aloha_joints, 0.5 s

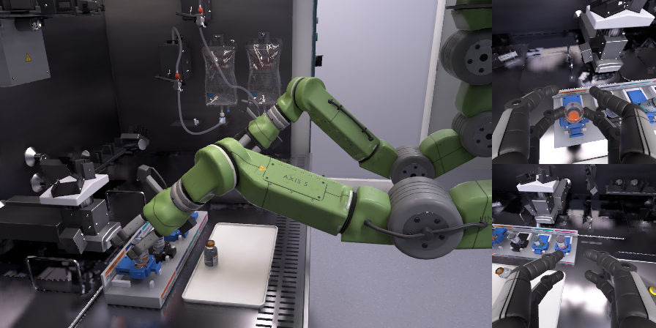R joints 2 -13 56 90 39 -100 113, 625 -185 1070, 76 11 -65, 14 -99 0, 30, tips 18 -23 147, 18 23 147, -18 25 146, -18 -25 146. L joints -5 2 67 39 22 -69 104, 747 126 1018, 75 -12 -65, -16 -99 -1, 45, tips 18 31 146, 18 -31 147, -18 -19 145, -18 20 145. Torso joints 733. Base. Camera 421 731 1401, 16 -93 -34, -99 -16 -3
[-0.088, 0.035, 1.168, 0.680, 0.389, -1.203, 1.817, 0.36, 0.018, 0.031, 0.146, 0.018, -0.031, 0.147, -0.018, -0.019, 0.145, -0.018, 0.020, 0.145, 0.041, -0.230, 0.973, 1.564, 0.675, -1.738, 1.972, 0.24, 0.018, -0.023, 0.147, 0.018, 0.023, 0.147, -0.018, 0.025, 0.146, -0.018, -0.025, 0.146, 0.733, 0.000, 0.000, 0.000]

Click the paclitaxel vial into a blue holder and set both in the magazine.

[-0.088, 0.030, 1.158, 0.683, 0.383, -1.185, 1.811, 0.36, 0.018, 0.031, 0.146, 0.018, -0.031, 0.146, -0.018, -0.001, 0.138, -0.018, 0.002, 0.138, 0.041, -0.229, 0.972, 1.563, 0.676, -1.738, 1.972, 0.24, 0.018, -0.023, 0.147, 0.018, 0.023, 0.147, -0.018, 0.025, 0.146, -0.018, -0.025, 0.146, 0.733, 0.000, 0.000, 0.000]
